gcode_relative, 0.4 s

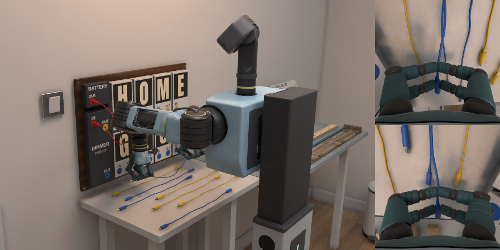R 515 -305 44, 3 3 -100, 99 11 3, 0, tips 19 -4 107, 19 6 107, -19 10 107, -19 -9 107. L 518 17 44, 0 1 -100, -99 12 1, 0, tips 19 4 107, 19 -6 107, -19 -10 106, -19 10 106. Base. Camera -662 1184 741, 60 -75 -27, -78 -63 1

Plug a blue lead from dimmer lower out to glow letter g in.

T1 G91 G1 X-19.0 Y44.0 Z44.7 A3.2 B-4.7 C14.4 S0.0
T2 G91 G1 X-21.9 Y11.7 Z43.4 A1.7 B1.9 C-15.0 S0.0
